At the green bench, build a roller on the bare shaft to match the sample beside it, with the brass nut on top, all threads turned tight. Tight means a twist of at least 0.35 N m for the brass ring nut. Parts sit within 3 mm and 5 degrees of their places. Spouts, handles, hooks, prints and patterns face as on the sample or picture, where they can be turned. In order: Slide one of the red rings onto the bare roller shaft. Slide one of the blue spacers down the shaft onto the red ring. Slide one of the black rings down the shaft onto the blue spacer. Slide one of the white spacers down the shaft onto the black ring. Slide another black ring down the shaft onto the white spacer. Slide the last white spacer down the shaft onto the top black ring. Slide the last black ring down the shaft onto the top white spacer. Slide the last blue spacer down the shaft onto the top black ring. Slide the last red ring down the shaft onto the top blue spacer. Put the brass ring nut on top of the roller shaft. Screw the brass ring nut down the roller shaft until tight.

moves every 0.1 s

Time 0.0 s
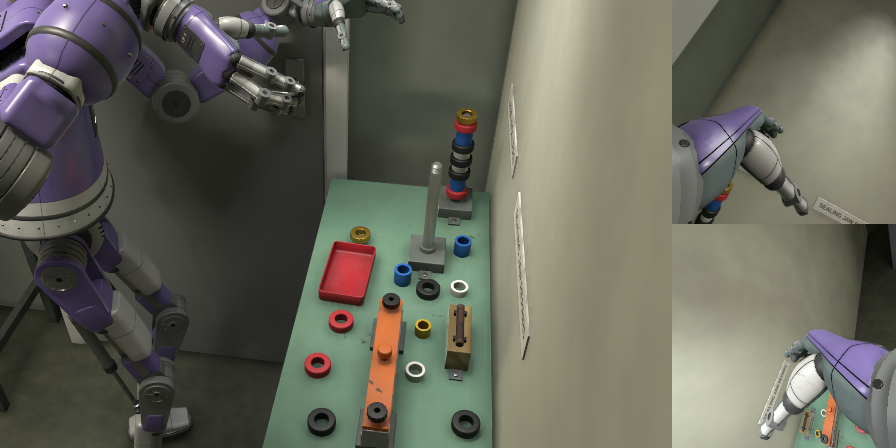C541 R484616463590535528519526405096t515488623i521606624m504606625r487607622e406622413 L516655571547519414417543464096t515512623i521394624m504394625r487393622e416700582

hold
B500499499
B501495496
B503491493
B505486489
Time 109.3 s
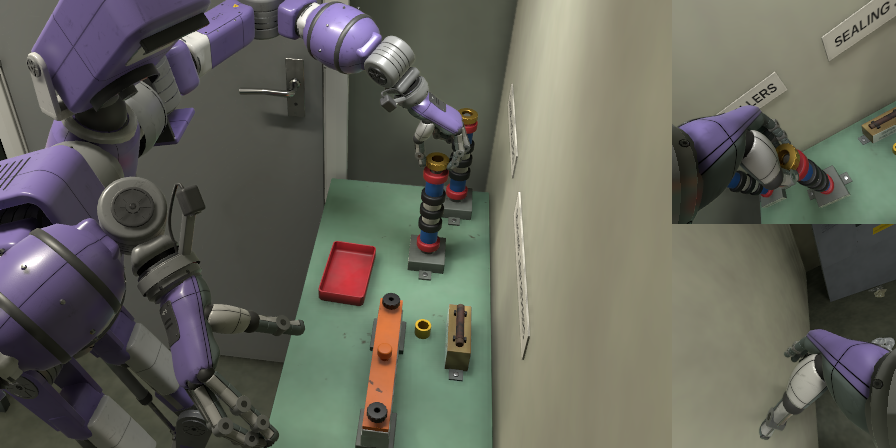C541 R485651364585552495479525406096t515488623i521606624m504606625r487607622e399647344 L549706535499600500402499517036t516480624i524429625m506428625r490459558e464651583

L501500502500540500500t499489498i499506499m500505499
L501500502499539499500t500498500i500501500m500501500r500500501
L501499502499540499500t500501500i500499500m500499500
L501499501499530499500t500502500i500499500m500499500
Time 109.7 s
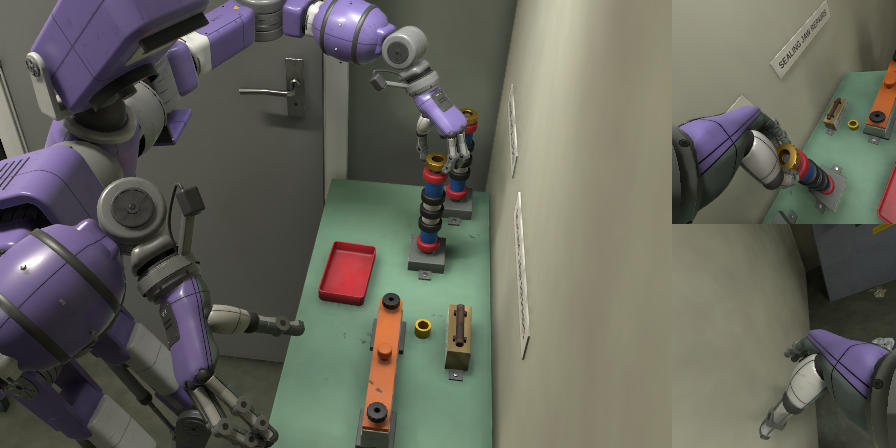C541 R485651363585552495479525406096t515488623i521606624m504606625r487607622e399647344 L549706535500600500424500565038t517480625i524428626m506427625r490459558e465652582

L501500501499513500500t499502500i500499500m500498500
L500500501500492501500t499502500i500498500m500497500
L500500500500473501500t499504500i500494500m500495500r500501502
L500500500500463500500t499503500r500501505
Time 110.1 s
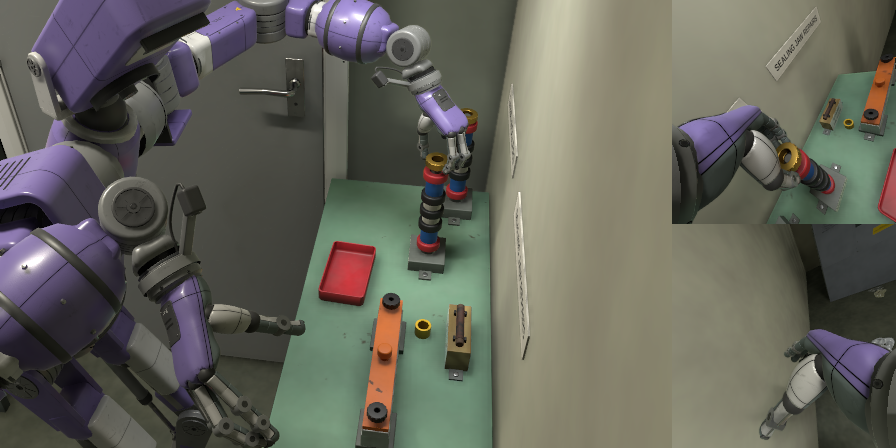C541 R486651364585552495479525406096t515488623i521606624m504606625r487607622e399647344 L549706536499600500424499565044t516484625i524425626m506424625r490459559e465652582

L500500500500460500500m500497500r500501506
L500500499500459500500
L500500500500457500500t499500500r500500503
L501500500500454500500e513494491
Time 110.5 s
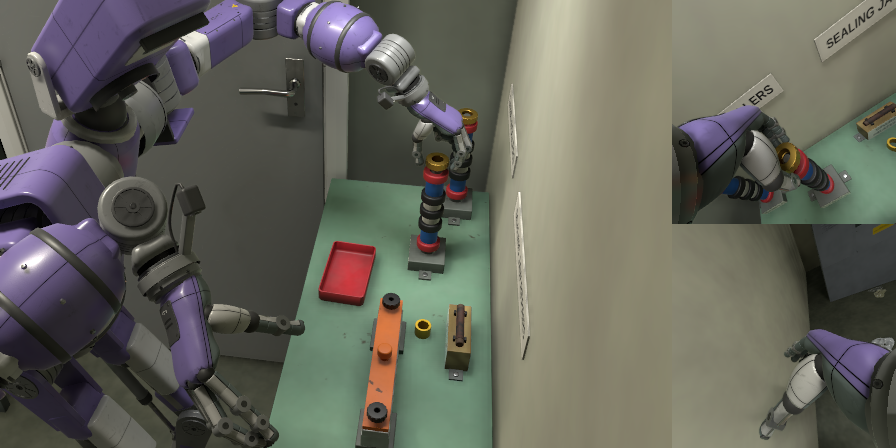C541 R485651364585552495479525406096t515488623i521606624m504606625r487607622e399647344 L549707536499600500401499517050t516486625i524421626m506421625r490460565e464651582

L501500500500452500500
L501500500501449500500
L501500500501446500500e534492469
L500500500501446501500
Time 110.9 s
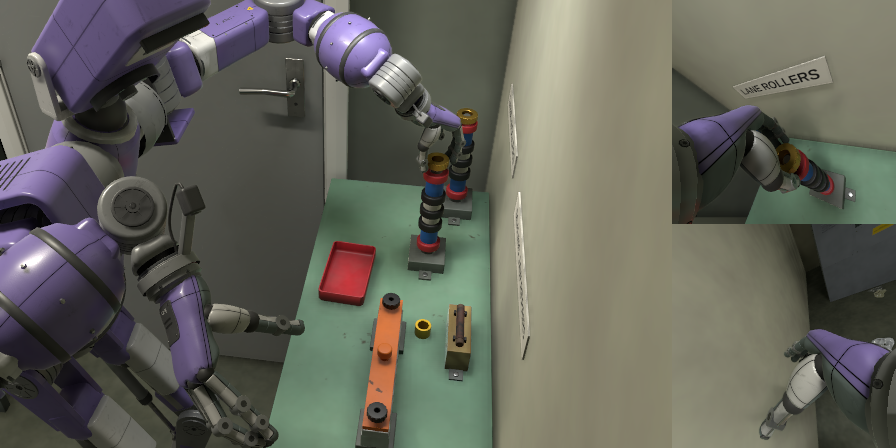C541 R485651364585552495479525406096t515488623i521606624m504606625r487607622e399647344 L549706536500600499416500445050t515486625i524421626m506421625r490460566e475648573

L500500500501446501500t500496500i500504500m500503500
L500501500500446501500t500495500i500505500m500505500e531502460
L499501499500450501500t500495500i500505500m500505500
L499500499501471501500t500500499i500506500m500505500
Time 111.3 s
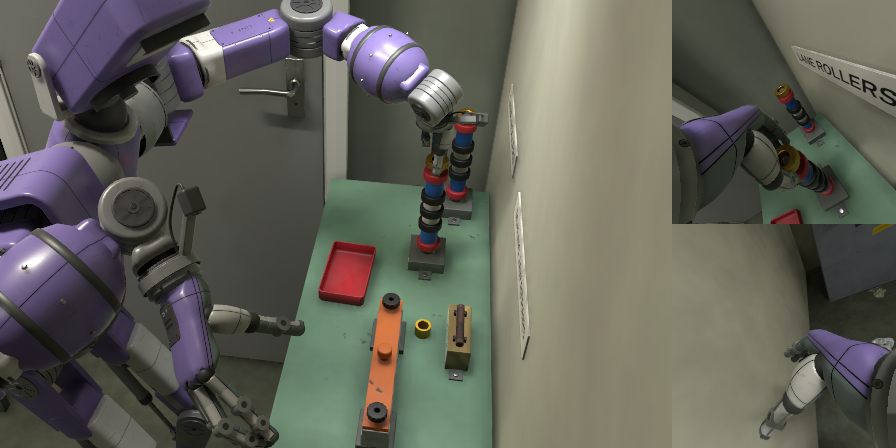C541 R486652364585553495479525406096t515488623i521606624m504606625r487607622e399647344 L549706536501600499482499402044t515483625i524424626m506425625r490460566e488649557

Lt501501500i500506500m500505500
L500500500500499500500i500506500m500505500
Lt500499500i500501500m500501500
L500500499500505500500t501491499i499503499m500503499r500500499
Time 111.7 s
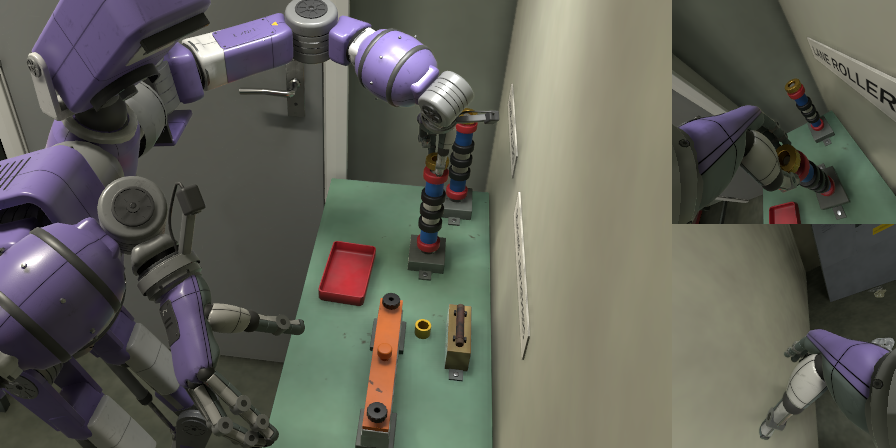C541 R485651364585552495479525406096t515488623i521606624m504606625r487607622e399647344 L549706536500600500499500400040t515484625i524430626m506429626r490460566e489649555

L500501499500525500500t501484497i499506498m500506497r500500497
L500501500500545500500t501482497i499509498m500508497e479493531
L500500500499552500500t500487498i499508498m500507498r500500497
L500500500499553500500t500485497i499508498m500507498r500500497
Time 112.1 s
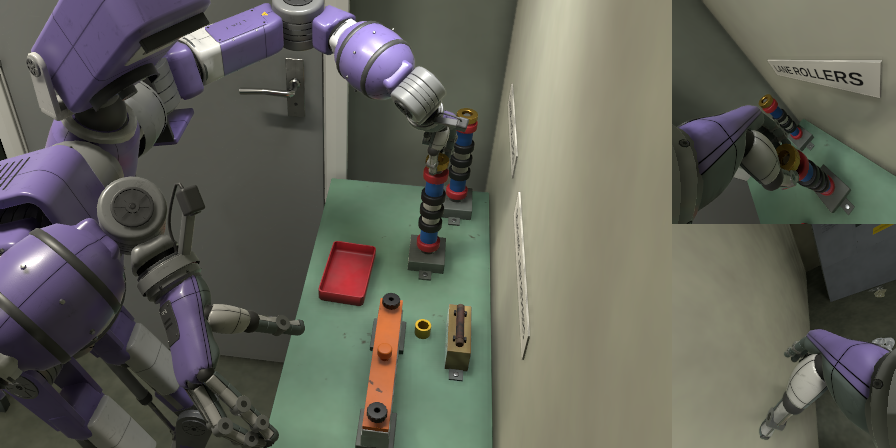C541 R485651363585552495479525406096t515488623i521606624m504606625r487607622e399647344 L549706536500600500454500411037t516481624i524429625m506429625r490460563e481648566

L500500500500554500500t500484497i499509498
L499500501500553500500r500500497
L499500501499553500500r500499497e469504526
L500500501499550500500
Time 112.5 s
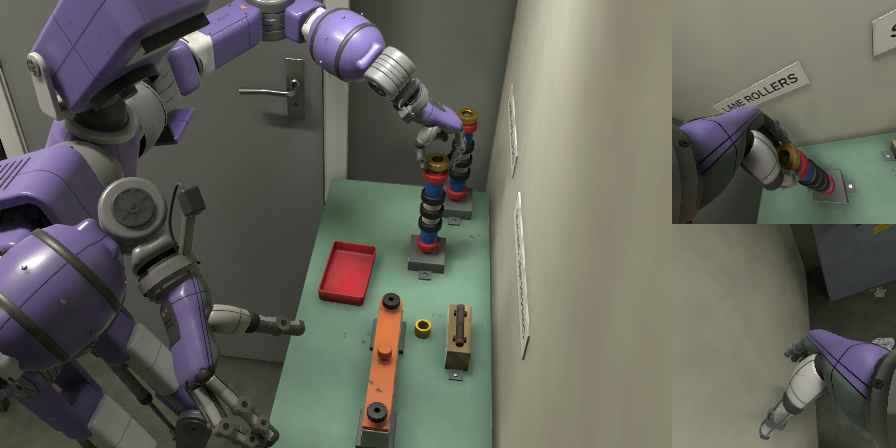C541 R486652364585553495479525406096t515488623i521606624m504606625r487607622e399647344 L549707535499600501402500482036t516481624i524430625m506429625r490460559e467650580

L500500501499546500500
L500500502499542500500t499485497m500508498r500499498
L500500502499540500500t499491499i499505499m500505499r500499499
L500500502499539500500t500498500i500501500m500501500r500500501
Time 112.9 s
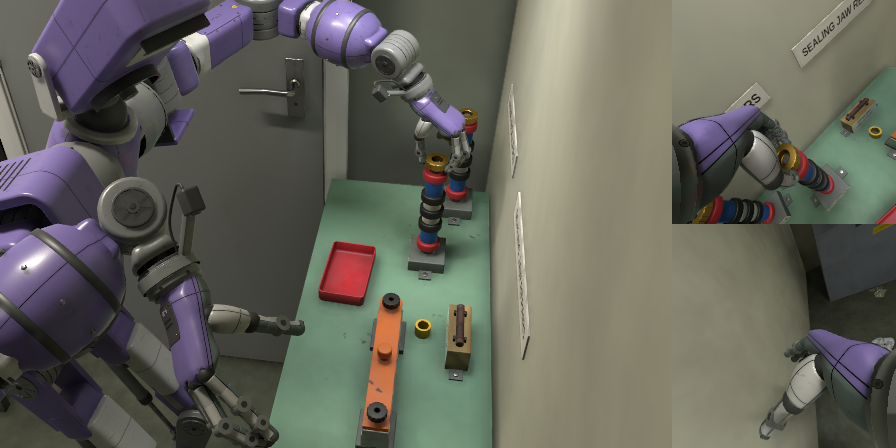C541 R486651363585552495479525406096t515488623i521606624m504606625r487607622e399647344 L549707535499600501411499546037t516481624i524429625m506429625r490458557e463652583

L501499502499540500500t500501500i500499500m500499500r500501501
L501499501499530500500t500502500i500499500m500499500
L500500500499513500500t499502500i500499500m500498500
L500500500499492500500t499503500i500498500m500497500
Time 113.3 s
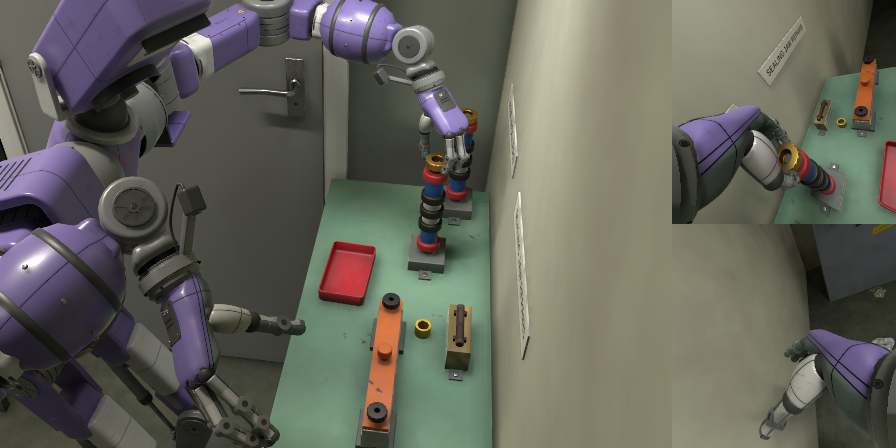C541 R486651364585553495479525406096t515488623i521606624m504606625r487607622e399647344 L549707536500600500438500579041t517483624i524427626m506427625r490459558e467654581

L500500501500473500500t499505500i500494500m500494500r500500503
L499500501500463501500t499503500r500501505
L499500500500459501500t499501500r500501506
L500501499500459500500r500500505
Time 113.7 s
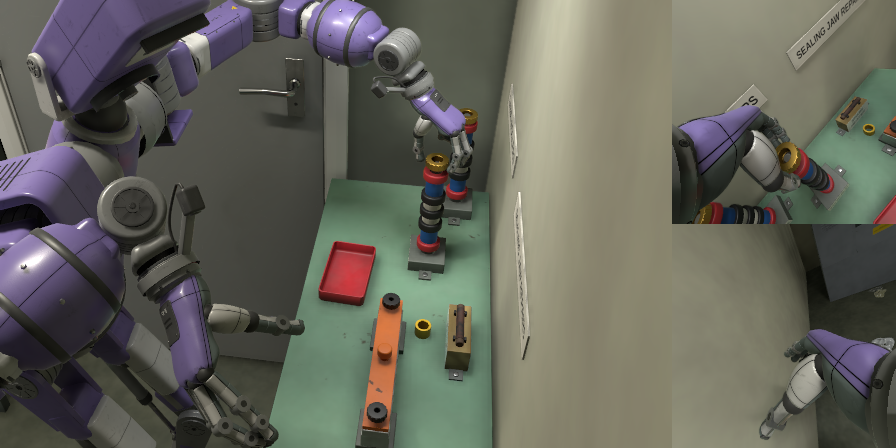C541 R485651364585552495479525406096t515488623i521606624m504606625r487607622e399647344 L549707536499600500408499540050t516486625i524421626m506422625r490460562e463653583

L501500500500457500500m500499500e507493495
L501499500500454500500
L501500500501451500500r500500501
L500501500501449500500e529493476
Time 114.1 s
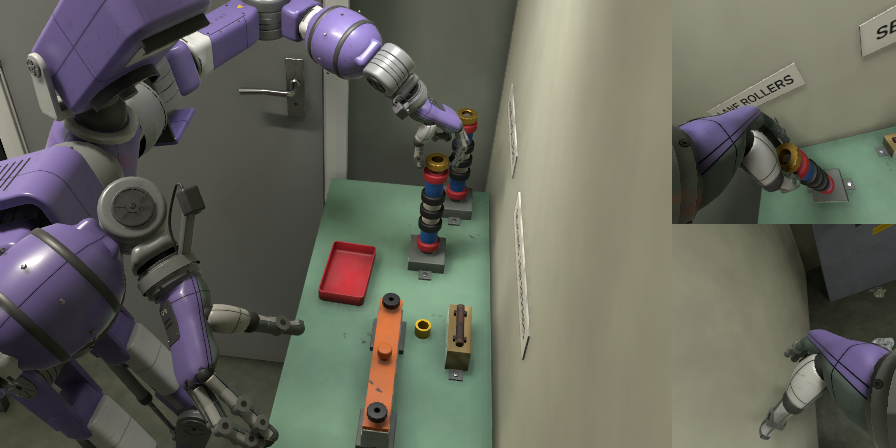C541 R485651364585552495479525406096t515488623i521606624m504606625r487607622e399647344 L549707536500600500404500472050t515486625i524421626m506421625r490460565e469650579

L500500500501447500500
L501500500501446500500i499500500
L500501499501446501500t500496500i499504500m500504500e534499461
L500500499500447501500t500495500i500505500m500505500
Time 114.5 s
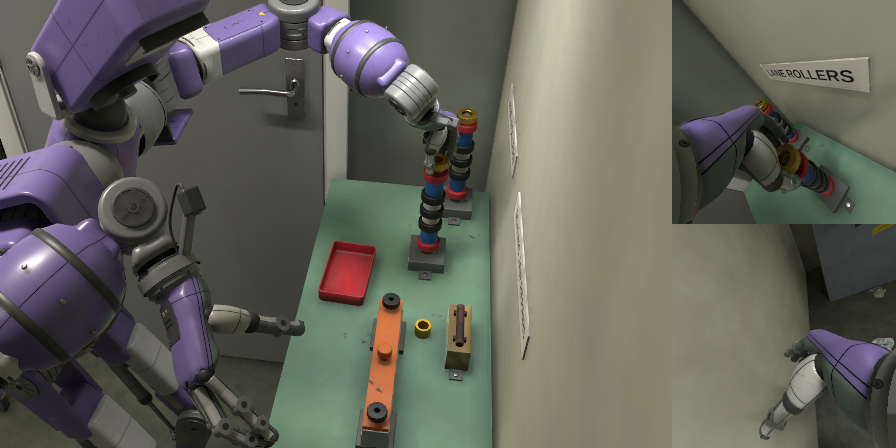C541 R486652363585553495479525406096t515488623i521606624m504606625r487607622e399647344 L549707536501600500445500417050t515486625i524421626m506421625r490460566e482649565

L500500499500450501500t500495500i500505500m500505500e526501462
L499501499501471501500t500495500i500506500m500505500
Lt500501500i500506500m500505500
Lt500501500i500506500m500506500
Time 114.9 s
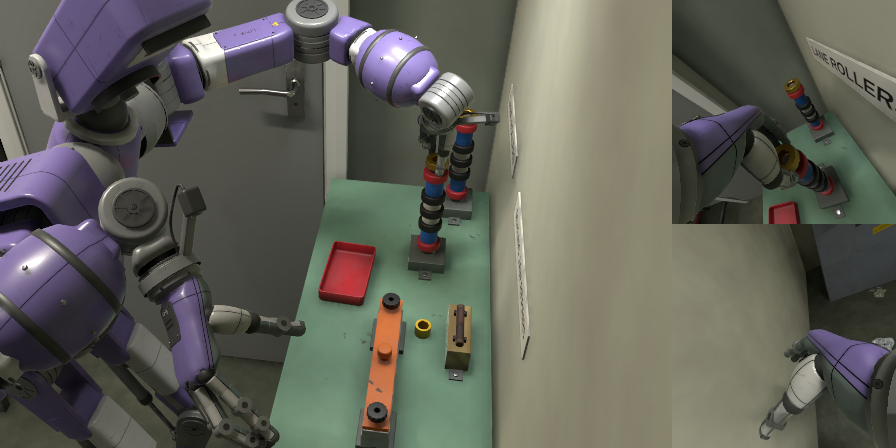C541 R486652363585553495479525406096t515488623i521606624m504606625r487607622e399647344 L549706536500600500499500400039t515481625i524428626m506427626r490460566e489649555

Lt500495499i500502499m500502499
L500500499499505500500t501487498i499504499m500503498r500500498
L500500499499525500500t501480496i499506498m500506497r500500497e489493517
L500500500500544500500i499508498m500508497
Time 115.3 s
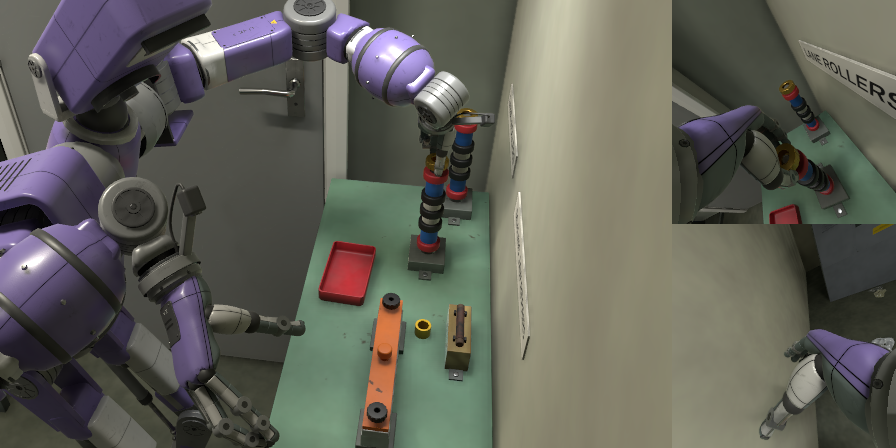C541 R486652363585552495479525406096t515488623i521606624m504606625r487607622e399647344 L549707535500600500483500402037t515480624i524429626m506427625r490460564e487648558

L500500501500553500500t501482496i499510498m500509498r500500497
L500500501500554500500r500500497
L500500501499554500500t500482496i499509498e465502537
L500500501499553500500r500500497
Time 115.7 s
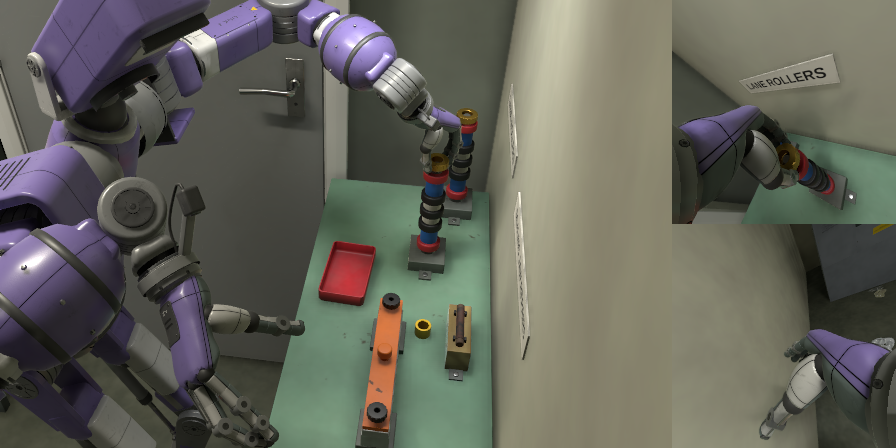C541 R486651364585552495479525406096t515488623i521606624m504606625r487607622e399647344 L549707535500600500416500445036t516480624i524429625m506429625r490460561e474648574

L500500501499552500500
L500500501499552500500r500499497
L500500501499546500500
L500500501499541500500
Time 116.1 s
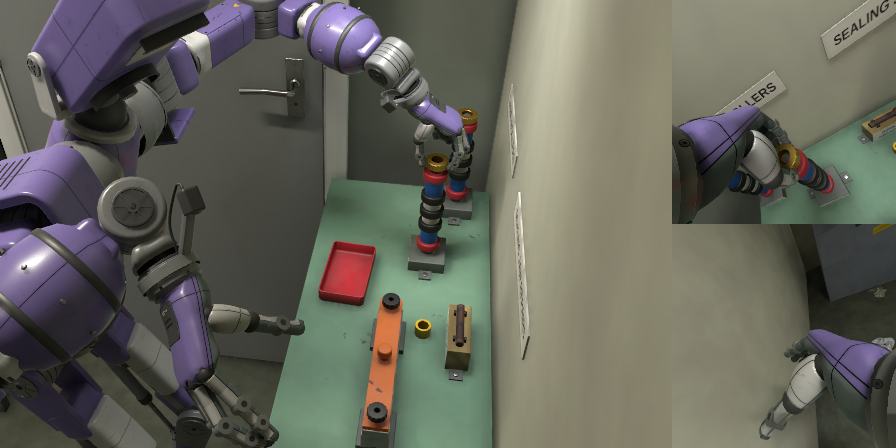C541 R486651364585552495479525406096t515488623i521606624m504606625r487607622e399647344 L549707535499600501402499518036t516480624i524429625m506428625r490459558e464651582

L501500502499540499500t499489498i499506499m500505499e499501501
L501500502499539499500t500498500i500501500m500501500r500500501
L501499502499540500500t500501500i500499500m500499500
L501499501499530500500t499502500i500499500m500498500
